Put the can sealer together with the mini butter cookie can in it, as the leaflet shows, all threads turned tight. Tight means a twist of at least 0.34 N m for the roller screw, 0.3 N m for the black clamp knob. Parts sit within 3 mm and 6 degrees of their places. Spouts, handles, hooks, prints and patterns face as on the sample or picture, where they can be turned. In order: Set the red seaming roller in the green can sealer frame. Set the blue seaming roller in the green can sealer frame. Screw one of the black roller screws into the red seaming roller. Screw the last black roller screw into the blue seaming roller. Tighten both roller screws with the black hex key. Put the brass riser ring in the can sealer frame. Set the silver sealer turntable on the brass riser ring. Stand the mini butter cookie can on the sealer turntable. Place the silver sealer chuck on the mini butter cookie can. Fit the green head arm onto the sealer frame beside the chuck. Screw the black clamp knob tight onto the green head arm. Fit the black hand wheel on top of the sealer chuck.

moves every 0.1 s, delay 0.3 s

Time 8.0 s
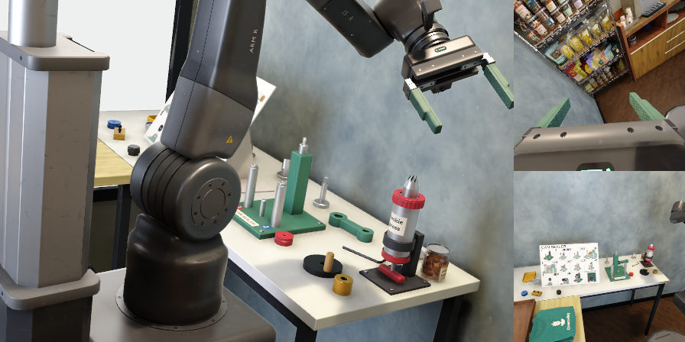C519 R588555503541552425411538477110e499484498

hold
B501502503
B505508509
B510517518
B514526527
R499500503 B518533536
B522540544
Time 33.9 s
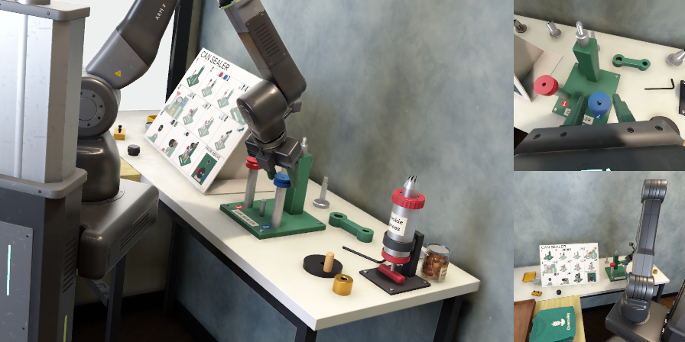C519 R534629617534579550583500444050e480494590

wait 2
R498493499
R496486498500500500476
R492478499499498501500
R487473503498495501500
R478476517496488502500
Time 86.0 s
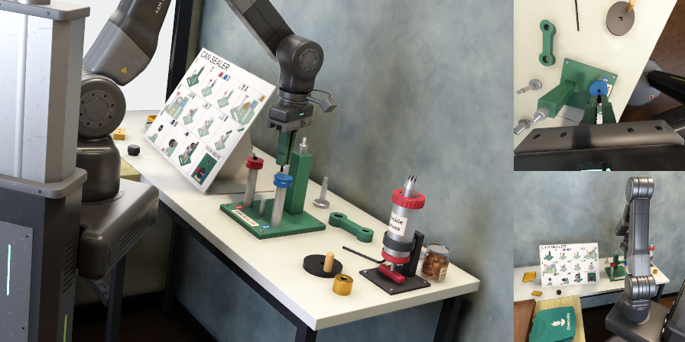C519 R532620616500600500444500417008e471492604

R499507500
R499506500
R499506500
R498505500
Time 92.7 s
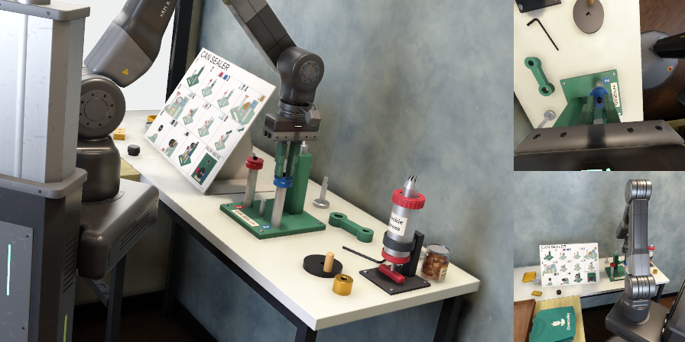C519 R533626616500600500417500445017e476494606

R499499500500478500500
hold
hold
hold
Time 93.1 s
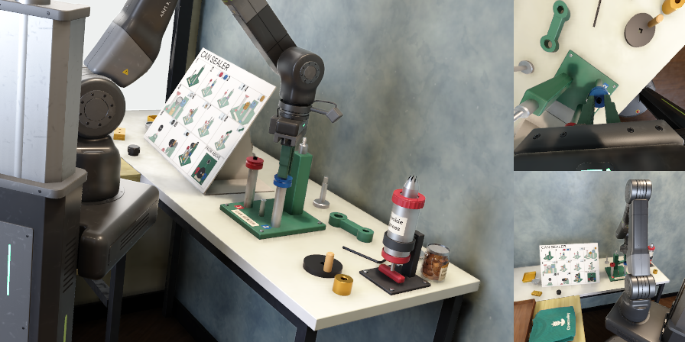C519 R533626616500600500476500403017e476495606

hold
R499500499500513500500
R499500499500537500500
R499500499500554499500
R499500500500559499500
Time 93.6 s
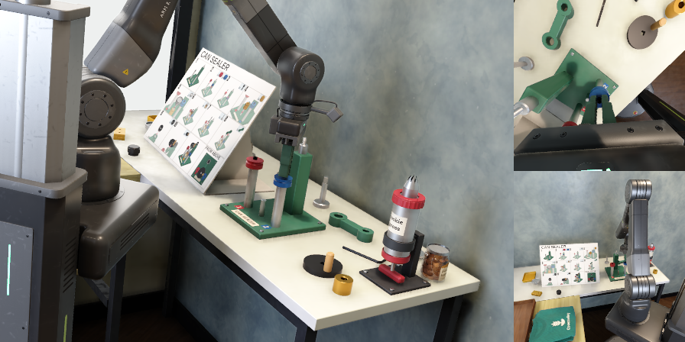C519 R533626616500600500477500403008e476495606

R499500500500559500500
R499500500500559500500
R499500500500560500500
R499500500500560500500
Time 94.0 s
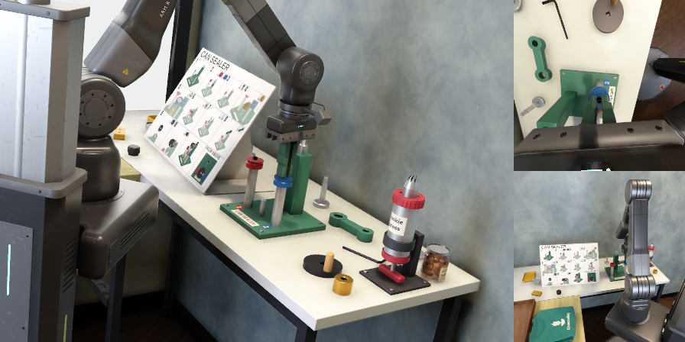C519 R533626616500600500420500440008e476494606

R499500500500559499500
R500500500500559499500
R500500500500560500500
R500500500500560500500
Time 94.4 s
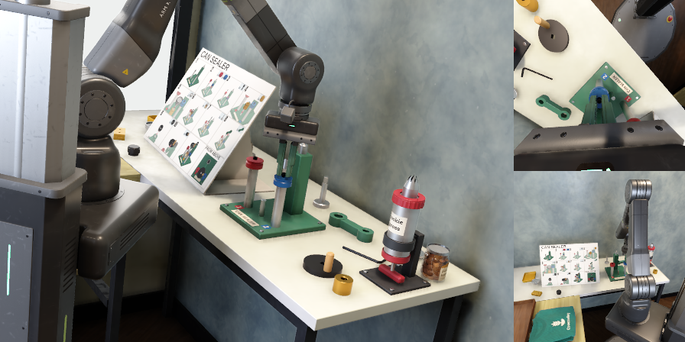C519 R533626616500600500403500525008e476495606

R500500500500559499500
R500500500500559499500
R500500499500560499500
R500500499500560499500
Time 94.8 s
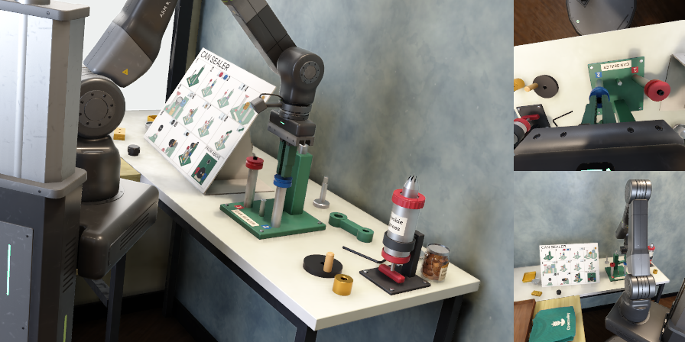C519 R533626616500600499459500591008e476495606

R500500499500559499500
R500500499500559499500
R500500499500560499500
R500499499500560499500
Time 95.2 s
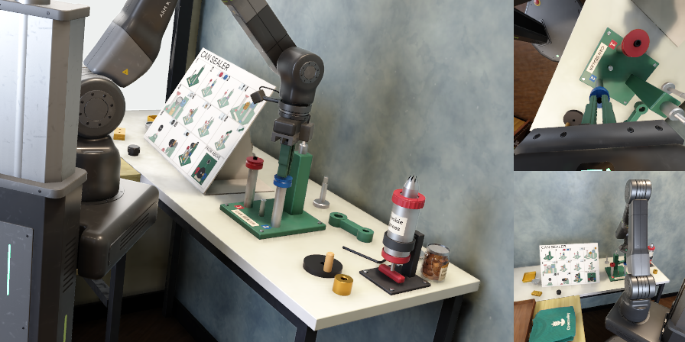C519 R533626616500600500546500589008e476495606

R500499499500559499500
R500500499500559499500
R499500499500560499500
R499500499500560499500
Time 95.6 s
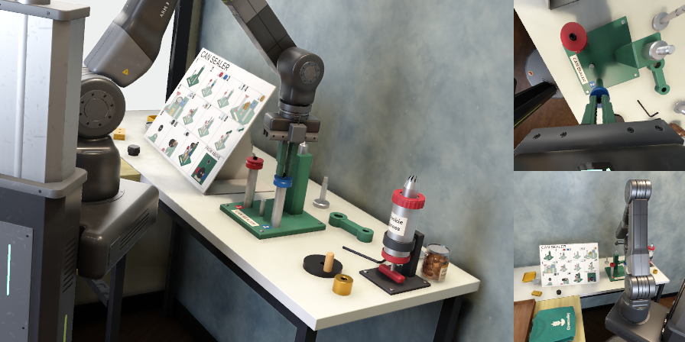C519 R533626616500600500598500519008e476495606

R499500499500546500500
R499499499499522500500
hold
hold
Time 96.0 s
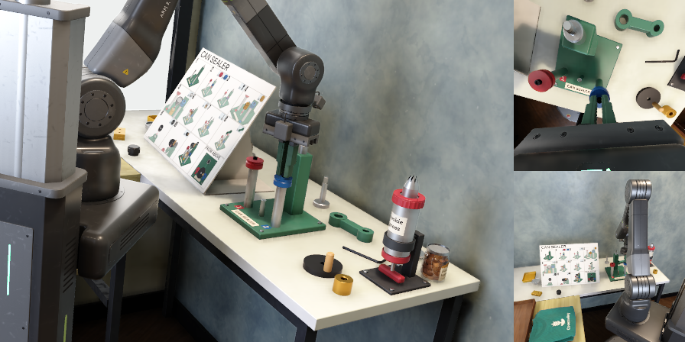C519 R533626616500600500576500435008e476495606

R499499499500500500500
hold
hold
R499499499500500500510
R499499499500500500509
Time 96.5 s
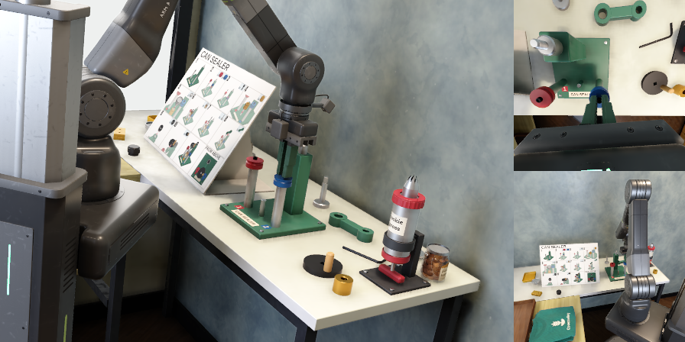C519 R533626616500600500562500422008e476495606

hold
hold
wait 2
R499500500500486499500
R499500500500462500500
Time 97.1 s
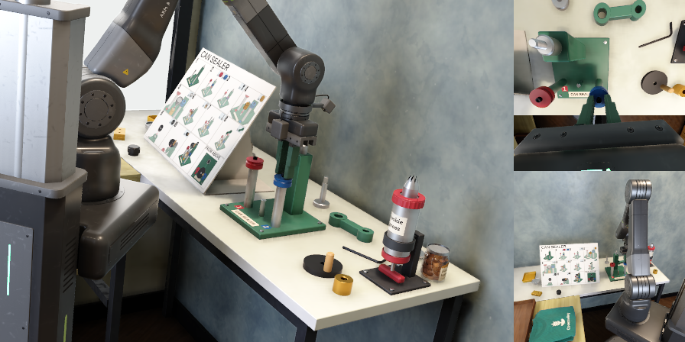C519 R533626616500600500562500422018e476495606

R499499500500446500500
R499499500500442500500
R498500500500441500500
R499500500500440500500
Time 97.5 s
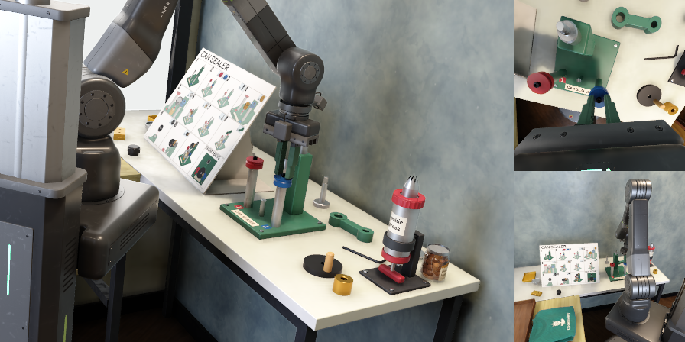C519 R533626616500600500586500450017e476495606

R499499500500440500500
R499499500499441500500
R499499500499441500500
R499500500500440501500
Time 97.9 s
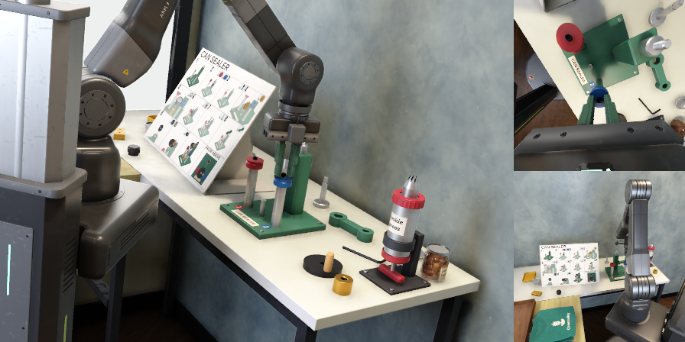C519 R533626616500600500593500536017e476495606

R499500499500440501500
R499499499500441500500
R499499500500441500500
R499499500500441500500
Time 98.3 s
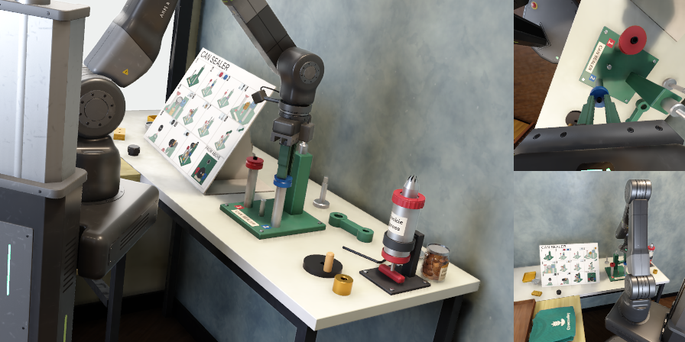C519 R533626616500600500530500595017e476495606

R499500500500440500500
R499500500500440500500
R498499500500441500500
R499499500500441500500
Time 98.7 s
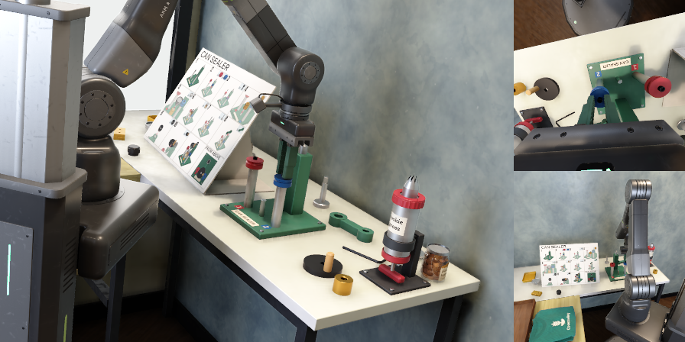C519 R533626616500600500445500583017e476495606

R499499500499440500500
R499500500499440500500
R499500500500441500500
R499499499500441500500
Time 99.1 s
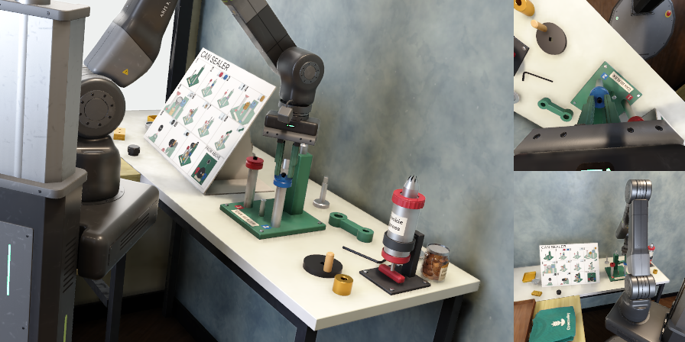C519 R533626616500600500400500509017e476495606

R499499499500441500500
R499499500500440500500
R499500500500454500483
R499500500500478500500
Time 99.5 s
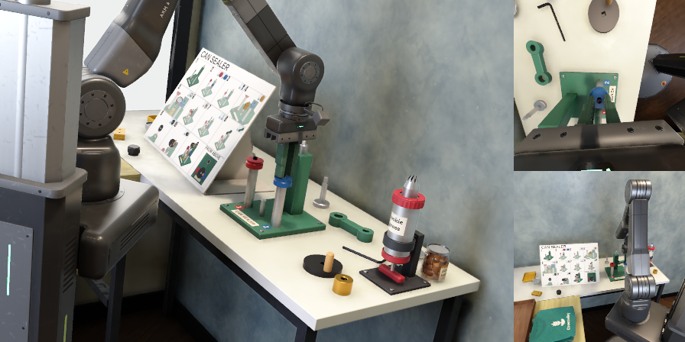C519 R533626616500600500431500428017e476495606

R499499500500494500500
R499499500
hold
hold
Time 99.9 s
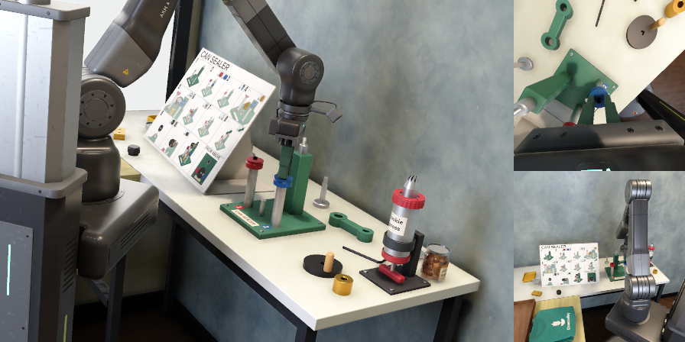C519 R533626616500600500478500403017e476495606

R499500499500514500500
R499500499500537500500
R499500499500554500500
R499500500500559500500
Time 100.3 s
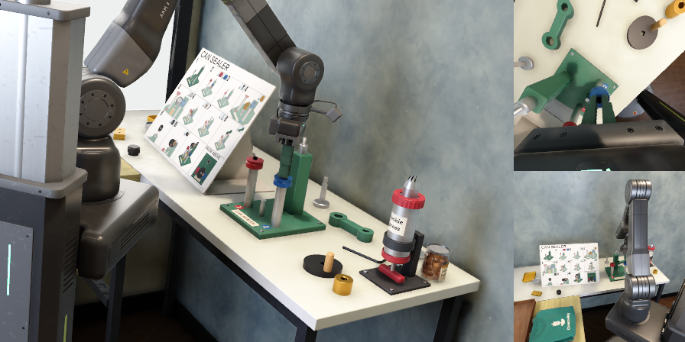C519 R533626616500600500475500403009e476495606

R499500500500559499500
R499500500500559499500
R499500500500560500500
R499500500500560500500
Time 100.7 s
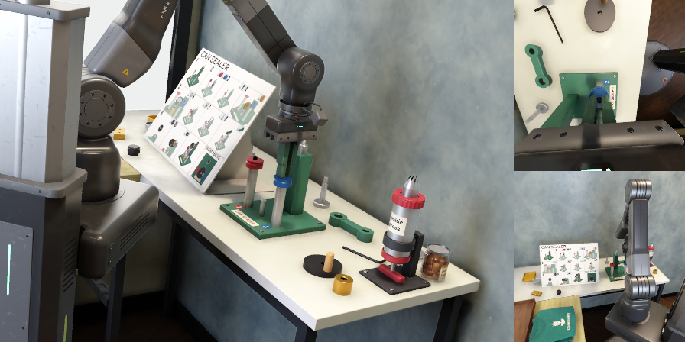C519 R533626616500600500414500449009e476495606

R499500500500559499500
R499500500500559499500
R500500500501560499500
R500500500501560500500
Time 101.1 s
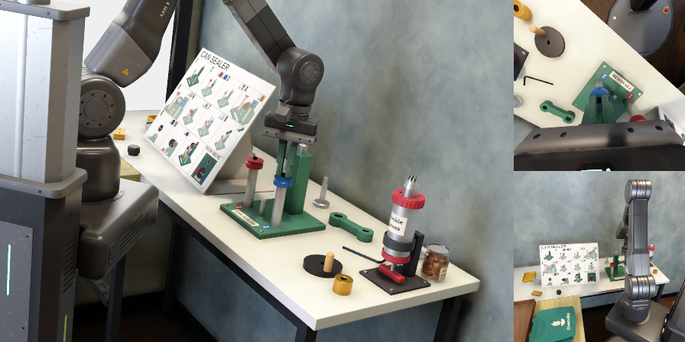C519 R533626616500600499407500536009e476495606

R500500499500559500500
R500500499500559499500
R500500499500560499500
R500500499500560499500
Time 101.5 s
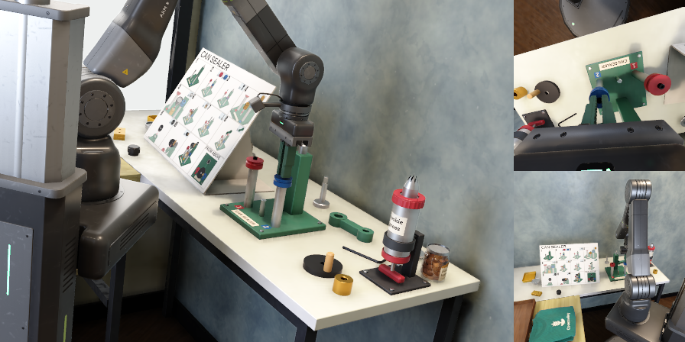C519 R533626616500600500470500595009e476495606

R500500499500559500500
R500500499500559500500
R500500499500560499500
R500500499500560499500
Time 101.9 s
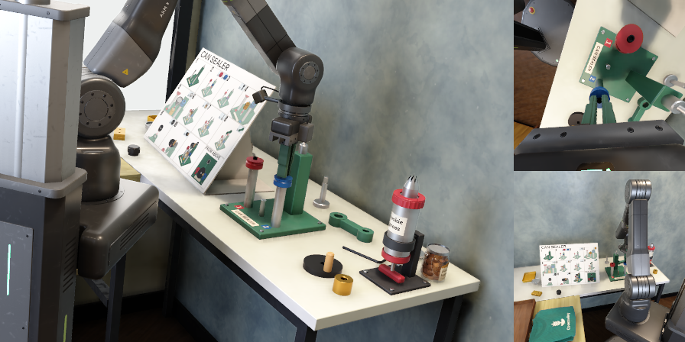C519 R533626616500600500555500583009e476495606

R500500499500559499500
R499500499500559499500
R499500499500560500500
R499500499500560500500
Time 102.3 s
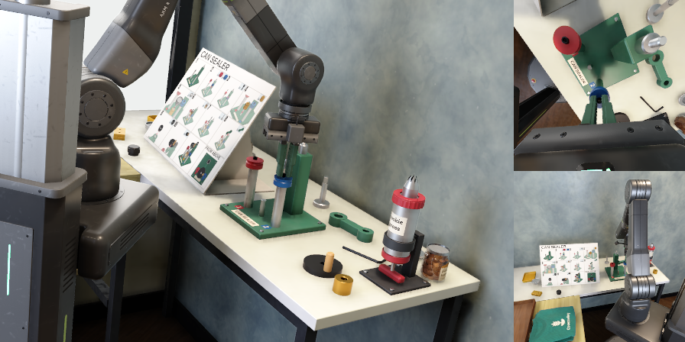C519 R533626616500600500600500509009e476495606

R499500499500546500500
R499500499499522500500
hold
hold
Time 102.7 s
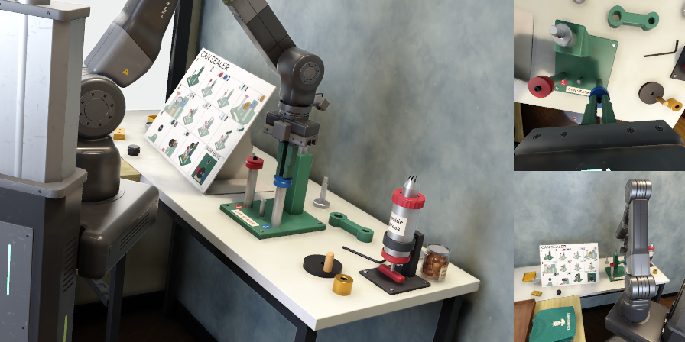C519 R533626616500600500571500429009e476495606

R499500499500500499500
hold
hold
R499500499500500500510
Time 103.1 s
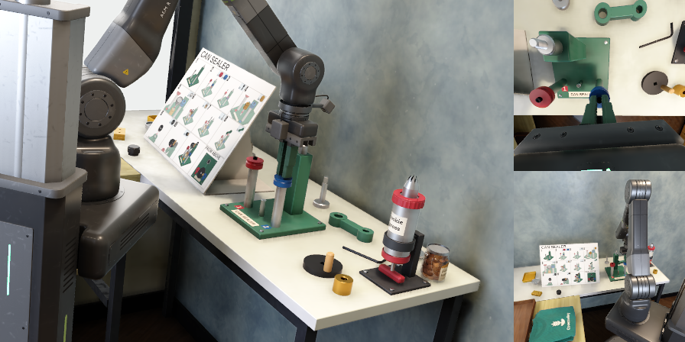C519 R533626616500600500562500422008e477495606

R499500499500500500509
hold
hold
hold
R499499500
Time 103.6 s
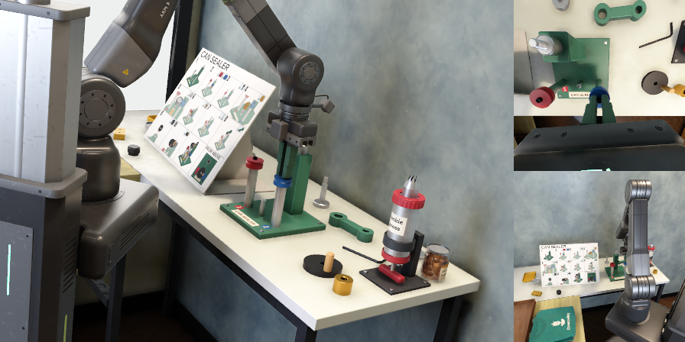C519 R533626616500600500562500421008e476495606

R499499500500486500500
R499499500500462500500
R499499500500446500500
R499499500500441500500
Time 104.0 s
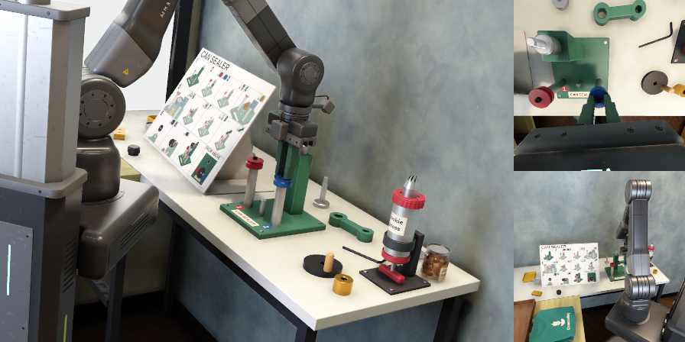C519 R533626616500600500562500422017e477495606

R499499500500441500500
R499500500500441500500
R499500500500441500500
R499500500500440500500
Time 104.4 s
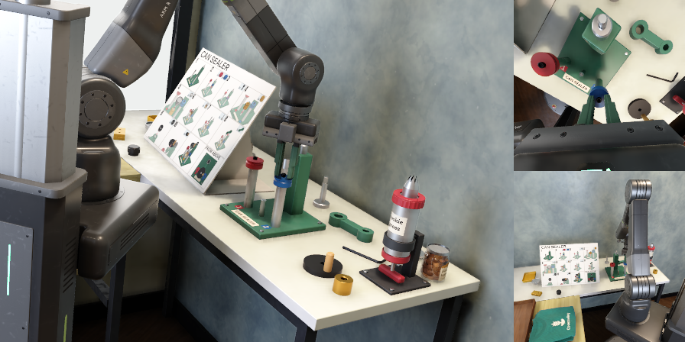C519 R533626616500600500598500481017e476495606

R499499500500440500500
R499499500499441500500
R499499500499441500500
R499500500500440500500
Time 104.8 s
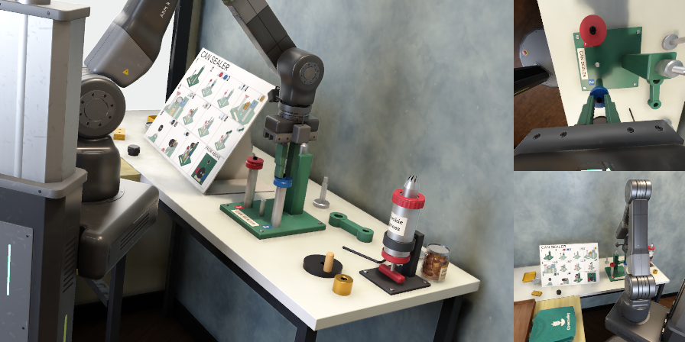C519 R533626616500600500576500565017e476495606

R499500499500440500500
R499499499500441500500
R499499500500441500500
R499499500499441500500
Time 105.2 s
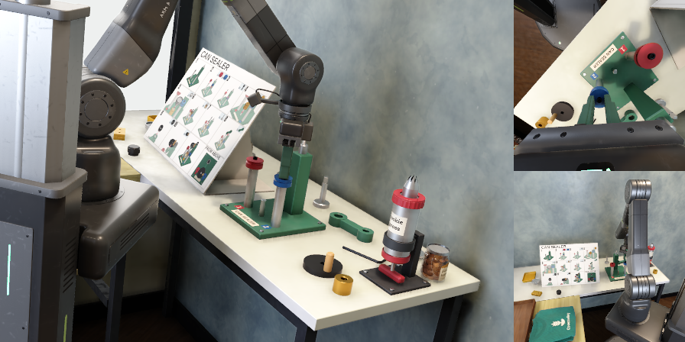C519 R533626616500600500497500600017e476495606

R499500500499440500500
R499500500500440500500
R499499500500441500500
R499499500500441500500
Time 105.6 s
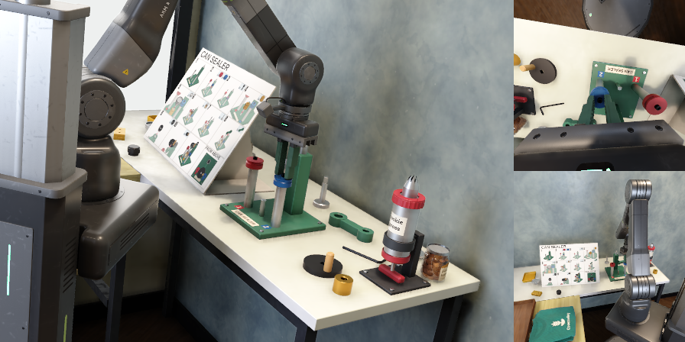C519 R533626616500600500420501561017e476495606

R499499500499440500500
R499500500499440500500
R499500500500454500482
R499499499500478500500
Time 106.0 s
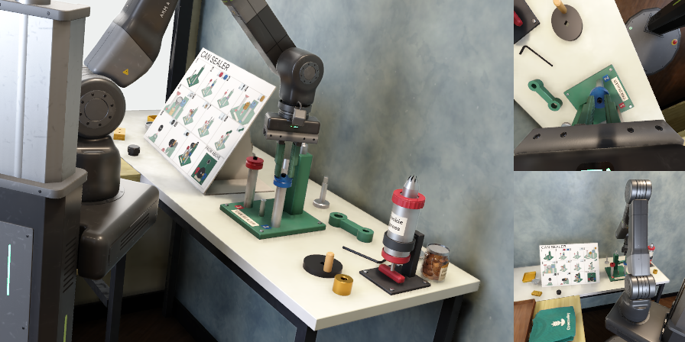C519 R533626616500600500403500475017e476495606

hold
hold
hold
hold
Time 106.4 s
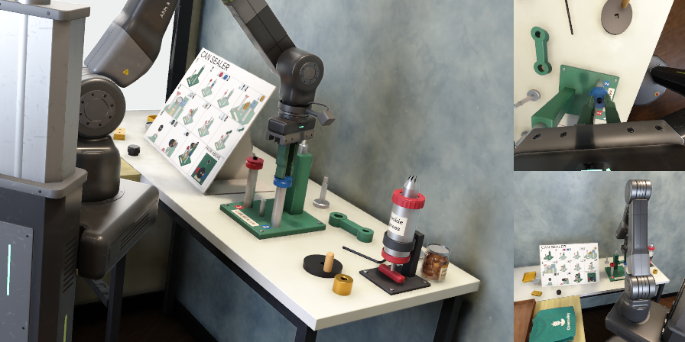C519 R533626616500600500437500422017e476495606

R498500500500513500500
R498500500500537500500
R499500500500554500500
R499500500501559500500
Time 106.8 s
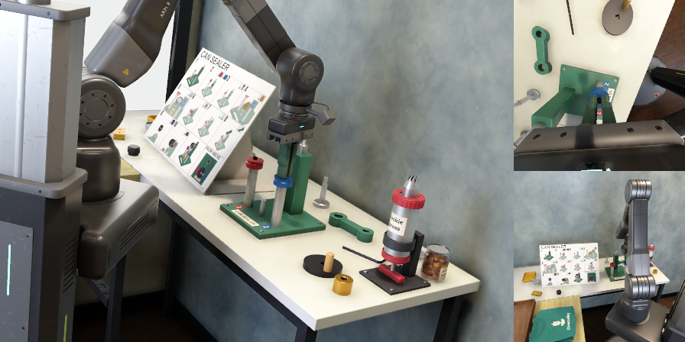C519 R533626616501600500437500422008e476495606

R499500500501559500500
R499500500500560500500
R499500500500560500500
R500500500500559499500
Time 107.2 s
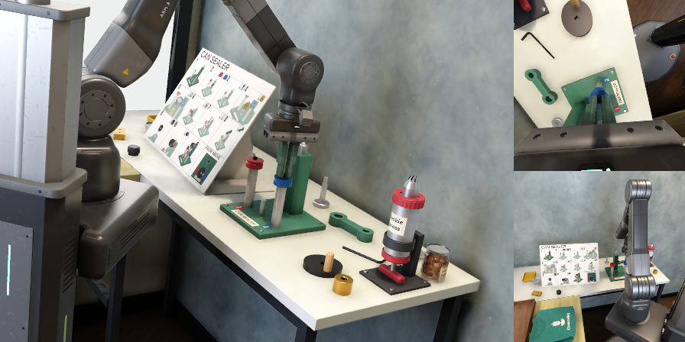C519 R533626616500600500402500480008e476495606

R500500500500559499500
R500500500500560499500
R500500500500560499500
R500500500500559499500
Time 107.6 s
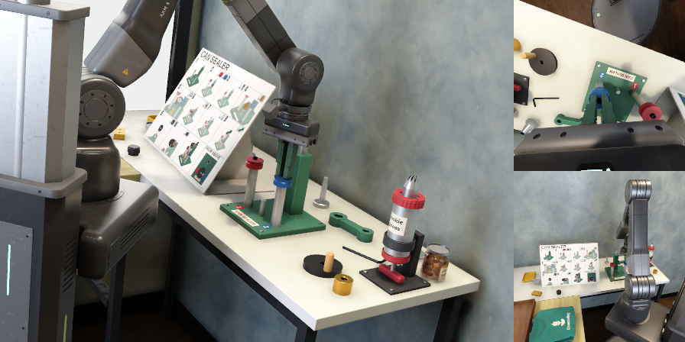C519 R533626616500600500424500564008e476495606

R500500500500559499500
R500500499500559499500
R500500499500560499500
R500500499500560499500
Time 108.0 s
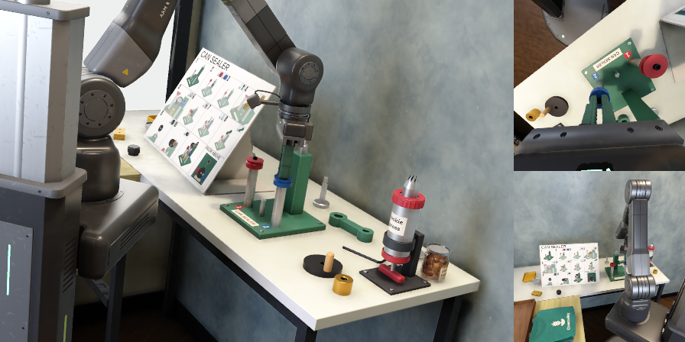C519 R533626616500600500503500600008e476495606

R500500499500559499500
R500500498500559499500
R500500498500560499500
R500500498500560499500
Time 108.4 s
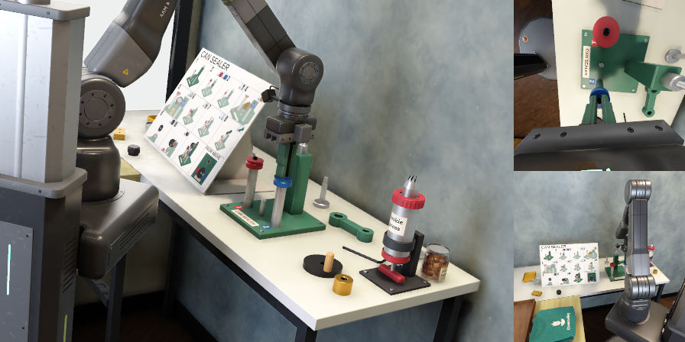C519 R533626616500600500580500560008e476495606

R499500498500559500500
R499500498500559500500
R499500498499546500500
R499500498499523500500
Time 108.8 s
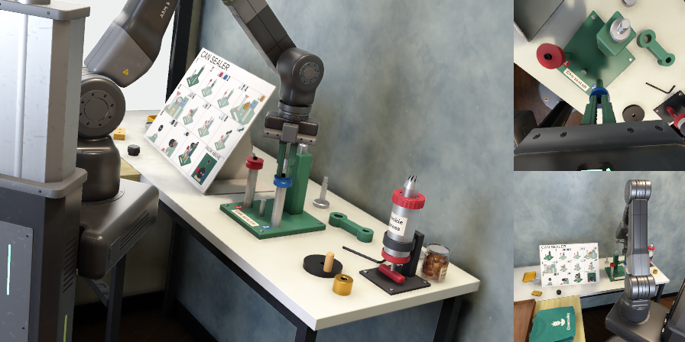C519 R533626616500600500597500475008e477495606

hold
hold
R499500498500499499510
R498500498500499499509
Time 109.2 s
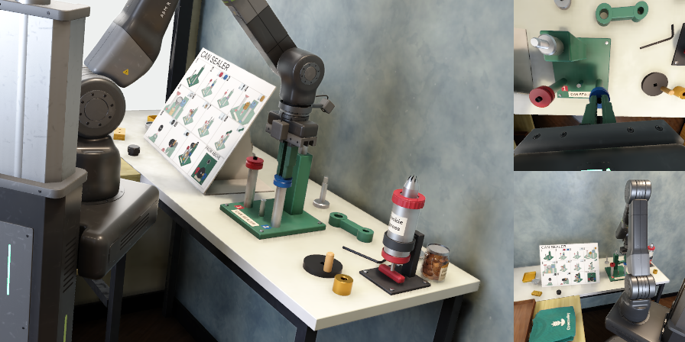C519 R533626616500600500563500422008e477495606

hold
hold
R499499500499496500500
R499499500499475500500
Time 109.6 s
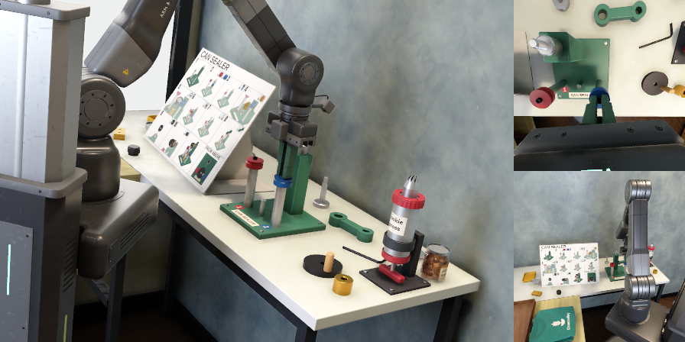C519 R533626616501600500562500422008e476495606

R499499500500453500500
R499499500500444500500
R500499500500442500500
R499500500500442501500
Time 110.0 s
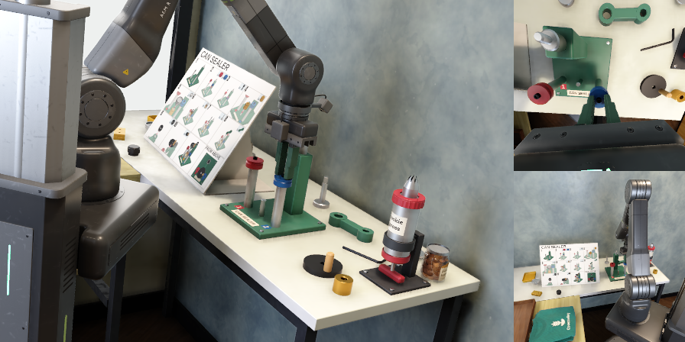C519 R533626616500600499574499432017e476495606

R499500500500442501500
R499500500500442500500
R499499500500442500500
R499499500500441500500
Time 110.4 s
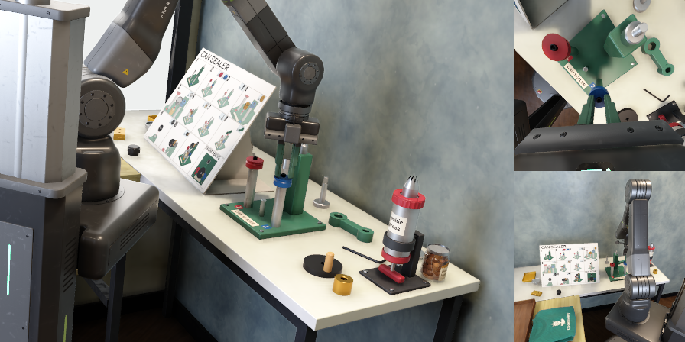C519 R533626616500600500599500512017e477495606

R499499500500441500500
R498500499500442500500
R499500500500442500500
R499499500500442500500
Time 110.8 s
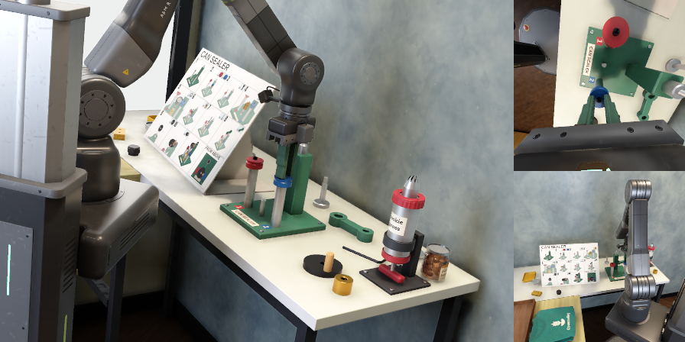C519 R533626616500600500554500584017e477495606

R499499500499442500500
R499499500499442500500
R499500500500442500500
R499500500500441500500
